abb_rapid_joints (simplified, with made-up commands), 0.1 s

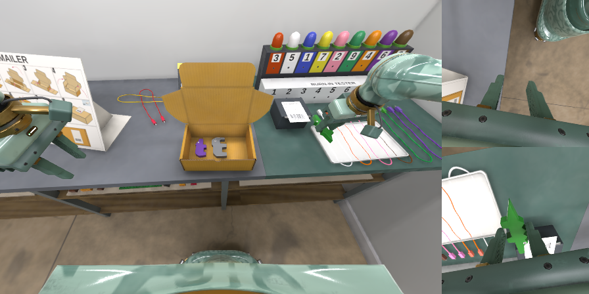R joints 126 66 -122 112 107 -77 60, 516 -342 108, 26 2 -97, -13 99 -1, 35. L joints 123 82 -96 139 144 -121 8, 339 323 184, 0 0 -100, -100 0 0, 40. Torso joints 246. Base. Head 0 54. Camera 178 0 470, 58 0 -81, 0 -100 0
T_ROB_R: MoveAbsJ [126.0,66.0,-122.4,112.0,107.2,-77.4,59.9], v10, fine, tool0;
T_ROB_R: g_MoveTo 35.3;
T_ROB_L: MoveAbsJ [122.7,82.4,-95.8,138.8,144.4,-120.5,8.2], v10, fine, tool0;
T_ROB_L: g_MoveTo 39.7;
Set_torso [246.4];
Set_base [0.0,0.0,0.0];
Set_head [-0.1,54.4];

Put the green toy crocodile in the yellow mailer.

T_ROB_R: MoveAbsJ [125.0,59.4,-121.5,115.6,105.5,-76.7,71.2], v300, fine, tool0;
T_ROB_R: g_MoveTo 25.4;
T_ROB_L: MoveAbsJ [122.7,82.5,-95.7,138.8,144.4,-120.5,8.1], v10, fine, tool0;
